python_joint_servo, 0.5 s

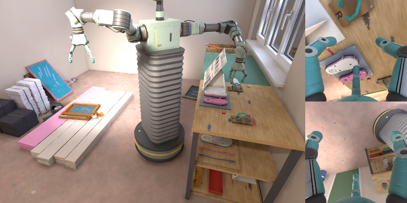R joints 112 22 72 112 32 111 -83, 164 -588 391, 0 0 -100, 0 100 0, 142, tips 0 -82 147, 71 41 147, -71 41 147. L joints 99 74 -124 101 -114 76 55, 405 477 125, 0 0 -100, 65 76 0, 91, tips 0 54 146, 47 -27 146, -47 -27 147. Torso joints 436. Base. Camera 1311 -622 709, -79 33 -52, 40 91 -3
right.servo_j([1.949, 0.377, 1.256, 1.949, 0.552, 1.942, -1.446])
right.gripper.move(0.142)
right.move_thumb(0.000, -0.082, 0.147)
right.move_index(0.071, 0.041, 0.147)
right.move_middle(-0.071, 0.041, 0.147)
left.servo_j([1.729, 1.297, -2.168, 1.764, -1.990, 1.324, 0.962])
left.gripper.move(0.091)
left.move_thumb(0.000, 0.054, 0.146)
left.move_index(0.047, -0.027, 0.146)
left.move_middle(-0.047, -0.027, 0.147)
torso.move(0.436)
base.move(0.000, 0.000, 0.000)

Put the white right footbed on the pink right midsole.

right.servo_j([1.947, 0.376, 1.257, 1.947, 0.553, 1.943, -1.444])
left.servo_j([1.728, 1.295, -2.168, 1.762, -1.989, 1.324, 0.962])
left.gripper.move(0.092)
base.move(-0.114, 0.110, -0.073)
